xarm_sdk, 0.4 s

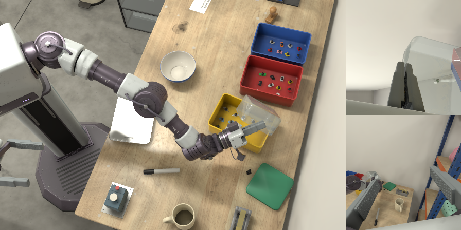R 482 65 1457, 51 86 -8, 82 -45 36, 104. L 547 759 1087, 14 97 22, -64 26 -72, 2. Camera 947 311 2401, -40 12 -91, 44 89 -8
right.set_servo_cartesian([482.4, 65.4, 1456.9, 102.0, -68.6, 138.2])
right.set_gripper_position(850)
left.set_servo_cartesian([547.1, 759.4, 1086.6, -73.5, 40.9, 2.6])
left.set_gripper_position(15)

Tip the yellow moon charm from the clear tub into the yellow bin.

right.set_servo_cartesian([482.5, 65.3, 1456.9, 101.7, -68.5, 138.4])
left.set_servo_cartesian([548.0, 758.2, 1087.2, -73.2, 40.8, 2.7])
left.set_gripper_position(3)
